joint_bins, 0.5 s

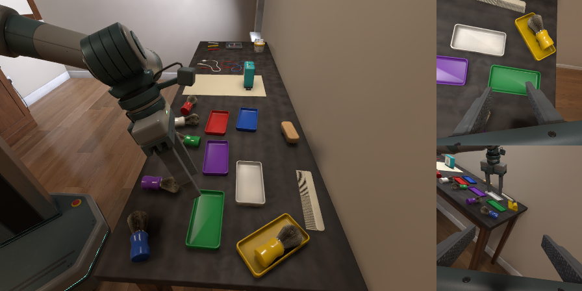R joints 39 24 -22 112 -102 68 -37, 640 -16 195, 31 90 -31, 94 -25 23, 128. L joints 57 53 -40 98 -128 101 87, 684 478 100, 34 19 -92, 83 -51 20, 63. Torso joints 630. Camera 938 327 439, -57 50 -65, 66 75 -1

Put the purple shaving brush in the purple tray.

128 128 128 127 128 128 127 255 94 165 138 190 158 110 124 126 129
